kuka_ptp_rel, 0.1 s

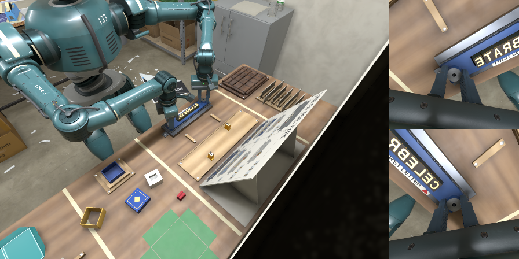R joints 74 0 -88 87 -106 91 23, 388 86 893, -1 -1 -100, 89 -46 0, 23. L joints 79 67 -94 117 -100 80 7, 388 290 894, 0 0 -100, -70 -72 0, 23. Torso joints 413. Base. Camera 855 -267 1534, -44 47 -76, 73 69 0

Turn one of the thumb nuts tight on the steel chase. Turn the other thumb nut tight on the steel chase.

R: PTP_REL {A1 -1.64, A2 0.30, A3 1.73, A4 0.55, A5 -1.66, A6 1.20, A7 11.43}
R: GRIP(0.3)
L: PTP_REL {A1 1.63, A2 -0.08, A3 -1.94, A4 0.03, A5 0.31, A6 -0.65, A7 -12.04}
L: GRIP(0.2)
